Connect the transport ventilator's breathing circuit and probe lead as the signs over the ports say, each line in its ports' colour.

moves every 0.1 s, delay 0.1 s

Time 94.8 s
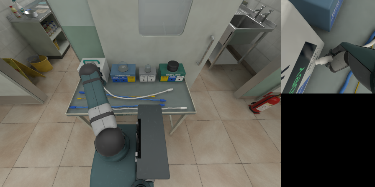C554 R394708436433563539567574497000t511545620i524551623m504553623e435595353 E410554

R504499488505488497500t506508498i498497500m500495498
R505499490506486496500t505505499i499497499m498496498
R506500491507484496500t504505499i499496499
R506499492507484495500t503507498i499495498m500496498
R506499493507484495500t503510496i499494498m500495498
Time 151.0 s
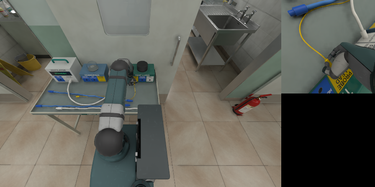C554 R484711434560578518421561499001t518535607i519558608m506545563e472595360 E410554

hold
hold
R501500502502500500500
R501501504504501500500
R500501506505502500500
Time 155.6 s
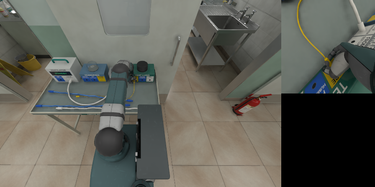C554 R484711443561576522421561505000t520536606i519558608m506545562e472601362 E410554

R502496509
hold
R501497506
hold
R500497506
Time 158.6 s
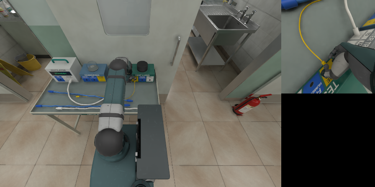C554 R481705439560576524421561504014t517527606i517568608m506544572e470592360 E410554

R498484478499500500500
R500489483
R500493489
R500496495
hold
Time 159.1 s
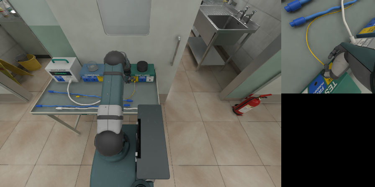C554 R479697430560576524421561503013t517527606i517567608m506543574e470579355 E410554

hold
hold
Rt500499501i500501502m500500501
Rt501494509i500509511m499501512
Rt500480517i500523517m498515535
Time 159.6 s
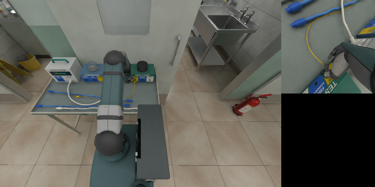C554 R479697430560576524421561503014t517526607i517568609m506543575e470578355 E410554

Rt499469516i504533514m499537547
Rt500469508m501557537
Rt499480501i506512500m502548517
Rt498490498i504505498m502530502
Ri503504499
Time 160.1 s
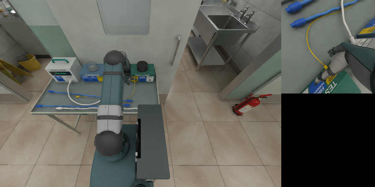C554 R479697430560576524421561503096t517490624i522602625m506599626e470578355 E410554

Ri501503499
Rm500501500
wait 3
R500500499t500503501i500498501m500499500
R502500496501503501500t500517502i500485501m500488500
R503500493502507501500i500486501
R506500490504512503500t500513500i500489500m500488500
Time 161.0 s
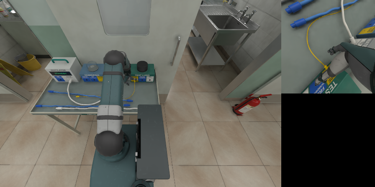C554 R479697429560576523421561504096t515489623i524605625m507605625e470578355 E410554

R508501486505517504500t500509499i500491499m500488500
R510501482506521505500t500511500i500489500m500488500
R511500480507524506500t500514500i500489500m500488500
R512501479507526507500t500512500i500488500m500488500
R512501478507526507500t500505500i500493500
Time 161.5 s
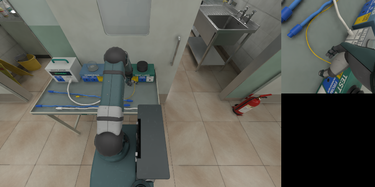C554 R484697421560579511423553535054t515513625i524581626m507583625e472572352 E410554

R513501478508526508500t500503499i500497499m500497499
R513501477508526508500t500502500i500496500m500496500
R513501477508526509500t500503500m500496500
R513501478508526509500t500503500i500498500m500498500
R514501478508526509500t501512498i499494499m500494499
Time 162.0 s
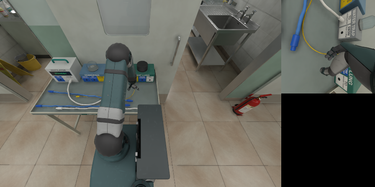C554 R490698409550587497443536574037t515521624i524572625m507573625e477565347 E410554

R514501477508525509500t500503500i500498500m500498500
R514500477508525510500t501508498i500495499m500495499
R514501477509525510500t499494501i501503501m500502501
R514501478509524510500
R513501479509522509500
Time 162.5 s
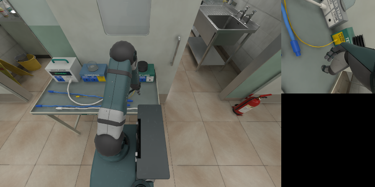C554 R495699398533594492474517595024t516529623i523568625m507568624e483561343 E410554

R511501482508519508500i500501500
R510501485506516507500
R507501489504511505500
R505501492503507503500
R503501495501504502500
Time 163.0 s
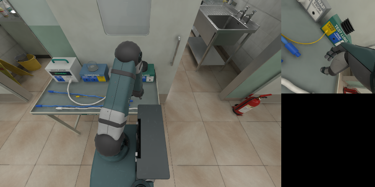C554 R500699389515599497508501600034t515522624i524571626m507571626e488561342 E410554

hold
R500500500500500500500
hold
R500500500
B501500500
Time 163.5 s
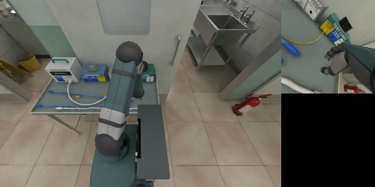C554 R500700388513599498512500599034t515522624i524571626m507571626e488561342 E410554

B509500500
B524500500
B540500500
B551500500
B554500500
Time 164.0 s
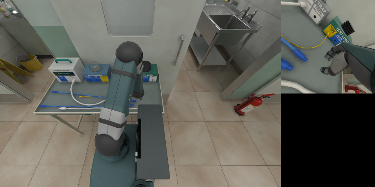C554 R500700388513599498512500599034t515522624i524571626m507571626e491561342 E410554

B550500500
B537500500
B521500500
hold
hold
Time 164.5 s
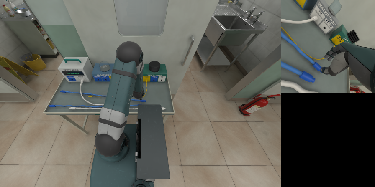C554 R501700388514599498512500599034t515522624i524571626m507571626e490561342 E410554

hold
hold
hold
hold
hold
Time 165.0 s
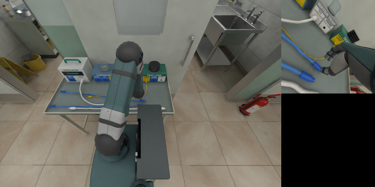C554 R501700388514599498512500599034t515522624i524571626m507571626e488561342 E410554

hold
hold
hold
R500507499t500501500i500499500m500499500
R499515499500501501500t501506499i500497499m500497499
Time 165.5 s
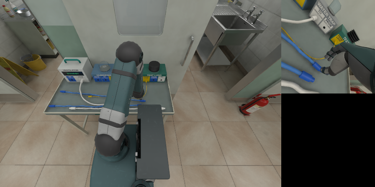C554 R501700388514599498512500599034t515522624i524571626m507571626e488561342 E410554

R499523499t500501500i500499500m500499500
R500527500t501507499i499497499m500497499
R500526499t500499500i500501500m499500500
R500522500t500505499i500498499m500497499
R500516499t500497501i500501501m500501501
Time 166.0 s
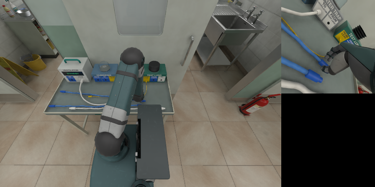C554 R500712387513599498513501599027t515527624i524569625m506568625e490571348 E410554

R500510500t500502501i500497501m500496501
R500505500t500502501
R500503500t500505500i500495500m500494500
R500502500t500505500i500494500m500494500
R501502501t499500500i500494500m500497500
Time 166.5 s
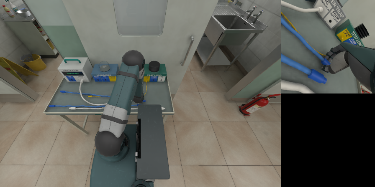C554 R500715388513599499513500599021t515529625i524566626m506564626e491575350 E410554

Ri500493499m500500499
Rt500500499i500493499m500500499
Rt500503499i500498499m500498499
Rt501515496i499494498m500492497
Rt503526491i498489496m499487495
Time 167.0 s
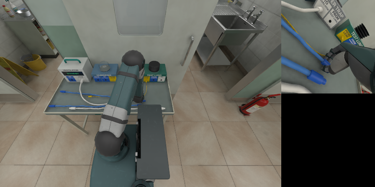C554 R501715388513599499513500599019t515528625i524562626m506562625e491575350 E410554

Rt504533487i497484494m499485493
Rm499485493
Rt503530488
hold
hold
hold
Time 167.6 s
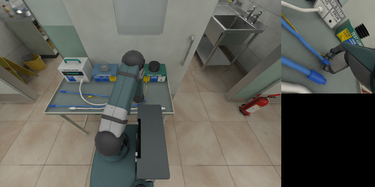C554 R500715388513599498513500599015t515531624i523561625m506562625e491575350 E410554

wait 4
R501498499
R501492499
R501482499t502527490i498485495m499486494
R500474500t501521493i499488496m499489495
R500465504
R500461511i498489496
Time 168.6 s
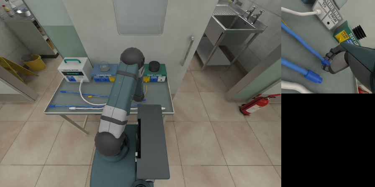C554 R501709388513599498513500599016t515531624i524561625m506562625e490569347 E410554

R500465523500499500500t502523492i498488496m500488495
R500473533500498500500t502522492i498489496m500489495
R500484536500498500500t502525491i498488496m499487495
R500493532500498500500t503528489i497486495m499486494
R500499523t503531487i497485494m499485493
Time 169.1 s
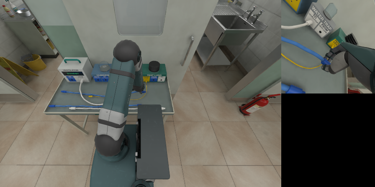C554 R501694398513599499511500599016t515530624i524561625m507561625e486559341 E410554

R499499516500499500500
R499499508t503524492i498488496m498487495
R499500503t503522492i498490496m498488495
hold
hold
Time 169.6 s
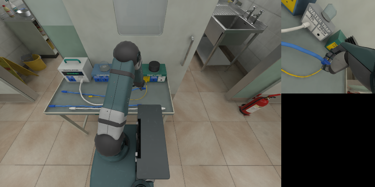C554 R501693407513599498509501600016t515530624i524561625m506562625e486561342 E410554

B499500500
B491500500
B477500500
B461500500
B449500500
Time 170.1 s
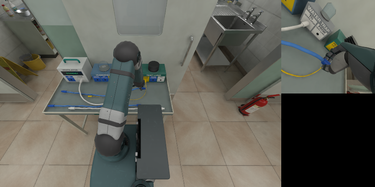C554 R502693407513599498509500600016t515531624i524561625m506562625e487561343 E410554

B442500500
Rt503523492i498488496 B442500500
Rt503526490i498486495m500486493 B448500500
Rt502522493i498489497m500488495 B459500500
B474500500
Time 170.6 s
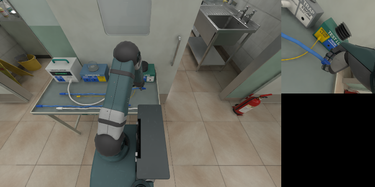C554 R501693407513599498509500600016t515531624i524561625m506561625e485561343 E410554

hold
hold
hold
hold
hold
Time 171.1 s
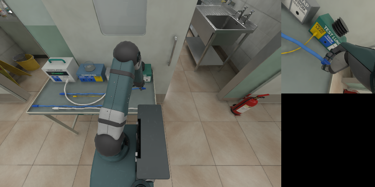C554 R501693408513599498509500600016t515530625i523561626m507561625e486561343 E410554

hold
hold
hold
hold
hold
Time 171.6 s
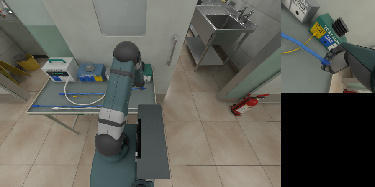C554 R501693407513599498509500600016t515530625i523561626m507561625e486561343 E410554

hold
R500500501499499499500
R499500501498497498500
R498500502497495497500
R497500504496492496500
R497500505495490495500
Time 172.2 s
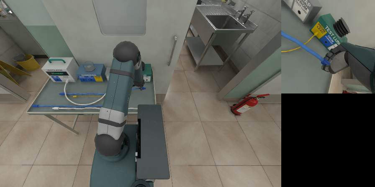C554 R501694408515599497505503600016t515530625i523561626m507561625e485561343 E410554

R497501506494487494500
R496501506493485493500
R496501507493484493500
R496501507493484493500
R496501507493484493500
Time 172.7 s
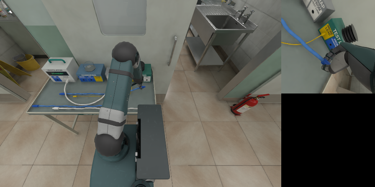C554 R500694411528596491483514597016t515530625i523561626m507561625e484563344 E410554

R495501507493484493500
R495501507493484494500
R496501506493483494500
R496502506493483494500
R496502506493483494500
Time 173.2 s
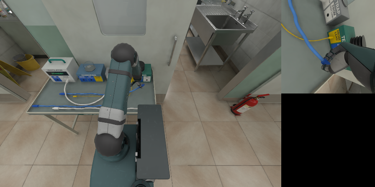C554 R499694414541591489460528587016t516530625i523561626m507561625e482565347 E410554

R496502507494483495500
R496502507494483495500
R496503507493483495500
R496503507493483495500
R497503507494483496500
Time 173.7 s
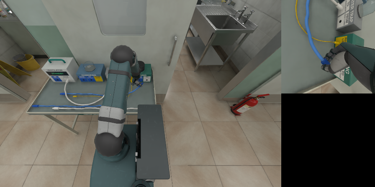C554 R497695418553584494438544565016t516530625i523561626m507561625e480569349 E410554

R497503507494482496500
R497503507494482496500
R497505508494482496500
R497505508494482497500
R497506508494482497500
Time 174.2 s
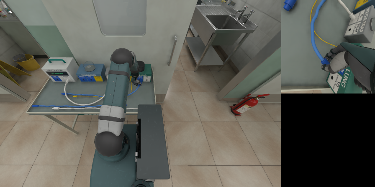C554 R496697422560580503426555538016t516530625i523561626m507561625e479575353 E410554

R497507509494483497500
R498509510494483498500
R498511511495484498500
R499513512496487499500
R499515512497490499500
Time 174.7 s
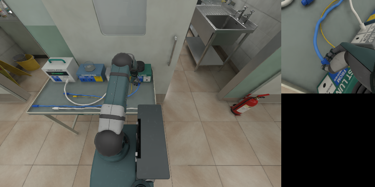C554 R495701427562578513421561508016t517530625i523561626m507561625e478583356 E410554

R499515511498494499500t499522492i499489496
R500512508
R500506504
Rt499524491
Rt500527490i498488496m498487494
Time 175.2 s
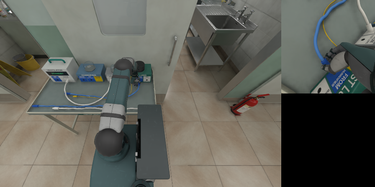C554 R494708432561578516421562498016t516530625i524561626m507561625e478593359 E410554

Rt501529489i498486495m498485493
Rt501530487i497485494m499485492
hold
hold
R500500500
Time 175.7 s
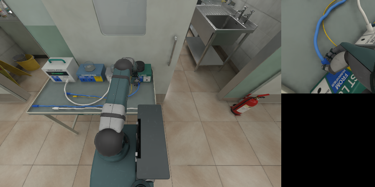C554 R494708432561578516421562499015t516531624i524561625m507561625e477593359 E410554

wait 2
R501502504500498500500
R501504509500497500500
R501504510
R500502509500499500500
R500500507t500527490i498487495m499486493
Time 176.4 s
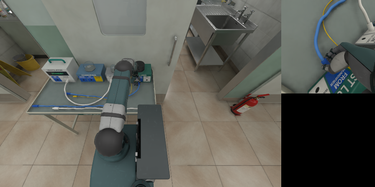C554 R495709435561578518422562497015t516531624i524561625m507561625e477596360 E410554

R500500505t500530488i498485494m498485492
R500500504i498485495
R500499503
R500500503
R500499505
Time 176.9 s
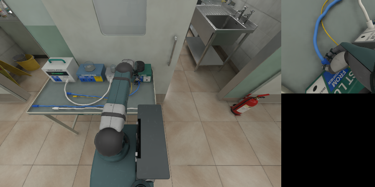C554 R495709438561578518422562496015t516531624i524561626m505561625e477599361 E410554

hold
hold
hold
R501498505t502540480i496479491m500480489
R502496508t503542478i496478490m500478488
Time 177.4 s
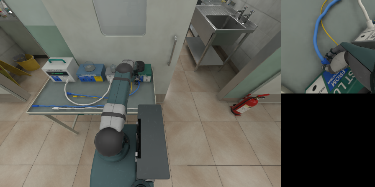C554 R495709438561578518422562496015t516531624i524561626m505561625e477600361 E410554

R503496510t502543477
R503497511m496478487
R503498511
R503496513
R504496515t505543476i494477490m500478488
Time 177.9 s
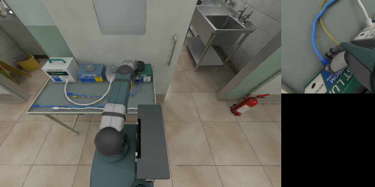C554 R495709441561578517422562496014t516532624i526561625m505562625e478604362 E410554

R504495517
hold
hold
Rt503539478i503473489m500475487
hold
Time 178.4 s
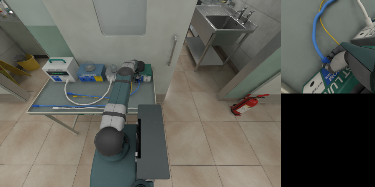C554 R496708443560578516422562494014t519535623i517564626m505564626e478608363 E410554

R503497510t502537480i501474489m500476488
R502499501t499534482i496476490m500477489
R500500493t497531484i494478491m501479490
R500500491t497530486i494479492
R500501491t498529487i495481493
